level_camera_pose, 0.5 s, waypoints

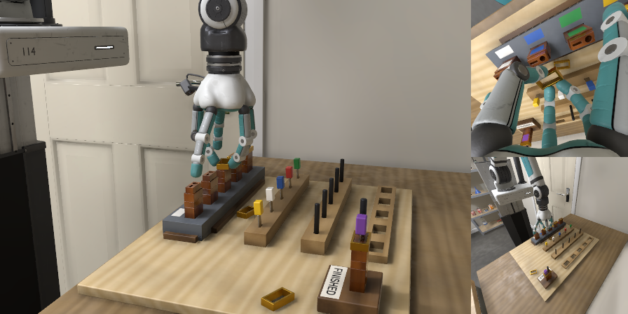R -20 220 846, 0 100 -1, 99 0 -14, 21, tips 0 -17 147, 96 -31 142, 11 16 146, -11 15 147, -94 -31 142. Base. Camera 343, 0 25 97, 100 1 0
R495555461500600499599500486021t500500500i500500500m500500500r500500500l500500500 B500500500

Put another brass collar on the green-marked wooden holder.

R494556478500600499595500467006t500506496m498496498r503495497
